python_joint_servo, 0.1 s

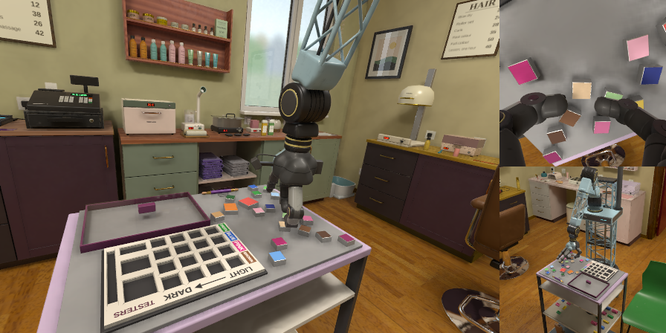R joints -20 42 -15 116 19 20 28, 649 63 48, 6 -5 -100, 80 -59 8, 31, tips 0 -30 157, 30 125 157, 0 24 160, -30 125 157. Torso joints 547. Base. Camera 301 490 329, 73 -62 -28, -62 -78 8
arm.servo_j([-0.345, 0.737, -0.258, 2.031, 0.336, 0.355, 0.481])
arm.gripper.move(0.031)
arm.move_thumb(0.000, -0.030, 0.157)
arm.move_index(0.030, 0.125, 0.157)
arm.move_middle(0.000, 0.024, 0.160)
arm.move_ring(-0.030, 0.125, 0.157)
torso.move(0.547)
base.move(0.000, 0.000, 0.000)

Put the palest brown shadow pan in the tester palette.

arm.servo_j([-0.350, 0.739, -0.263, 2.029, 0.334, 0.358, 0.483])
arm.gripper.move(0.027)
arm.move_thumb(0.000, -0.026, 0.157)
arm.move_index(0.030, 0.124, 0.157)
arm.move_ring(-0.030, 0.124, 0.157)
